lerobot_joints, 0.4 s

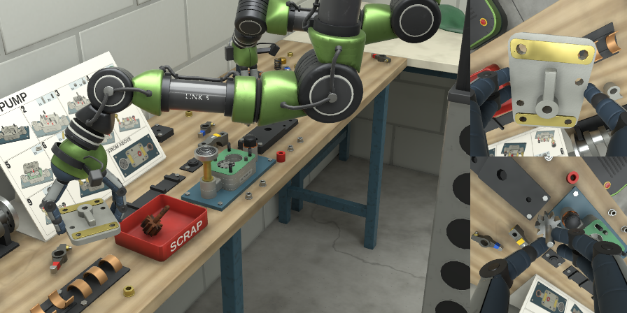R joints -23 -2 98 -36 -79 -114, 473 -123 961, -1 0 -100, -75 66 1, 5, tips 0 -8 145, 12 11 145, -12 16 146. L joints 32 -1 98 -19 -61 -150, 437 478 967, 0 1 -100, 54 84 0, 79, tips 0 48 145, 12 -48 147, -12 -47 147. Torso joints 821. Base. Camera -284 1150 1578, 47 -75 -47, -86 -51 -3
{"right_j1.pos": -22.9, "right_j2.pos": -2.1, "right_j3.pos": 98.2, "right_j4.pos": -36.0, "right_j5.pos": -78.9, "right_j6.pos": -114.1, "right_grip.pos": 4, "right_thumb_x.pos": 0.0, "right_thumb_y.pos": -8.0, "right_thumb_z.pos": 144.7, "right_index_x.pos": 11.5, "right_index_y.pos": 11.3, "right_index_z.pos": 145.5, "right_middle_x.pos": -11.5, "right_middle_y.pos": 16.5, "right_middle_z.pos": 146.2, "left_j1.pos": 31.6, "left_j2.pos": -1.4, "left_j3.pos": 98.4, "left_j4.pos": -19.0, "left_j5.pos": -61.0, "left_j6.pos": -150.1, "left_grip.pos": 62, "left_thumb_x.pos": 0.0, "left_thumb_y.pos": 48.2, "left_thumb_z.pos": 145.3, "left_index_x.pos": 11.5, "left_index_y.pos": -47.7, "left_index_z.pos": 146.8, "left_middle_x.pos": -11.5, "left_middle_y.pos": -47.4, "left_middle_z.pos": 146.5, "t1.pos": 820.7, "forward.pos": 0.0, "left.pos": 0.0, "turn_left.pos": 0.0}

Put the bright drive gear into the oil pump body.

{"right_j1.pos": -36.7, "right_j2.pos": 3.3, "right_j3.pos": 92.2, "right_j4.pos": -37.1, "right_j5.pos": -86.5, "right_j6.pos": -104.4, "right_grip.pos": 0, "right_thumb_x.pos": 0.0, "right_thumb_y.pos": -2.4, "right_thumb_z.pos": 142.2, "right_index_x.pos": 11.5, "right_index_y.pos": 4.4, "right_index_z.pos": 143.4, "right_middle_x.pos": -11.5, "right_middle_y.pos": 16.8, "right_middle_z.pos": 146.3, "left_j1.pos": 31.6, "left_j2.pos": -1.5, "left_j3.pos": 98.6, "left_j4.pos": -19.0, "left_j5.pos": -61.1, "left_j6.pos": -150.2, "left_grip.pos": 50, "left_thumb_x.pos": 0.0, "left_thumb_y.pos": 33.8, "left_thumb_z.pos": 144.5, "left_index_x.pos": 11.5, "left_index_y.pos": -36.8, "left_index_z.pos": 146.6, "left_middle_x.pos": -11.5, "left_middle_y.pos": -34.0, "left_middle_z.pos": 146.5, "t1.pos": 820.8, "forward.pos": -0.1, "left.pos": 0.1, "turn_left.pos": 0.0}
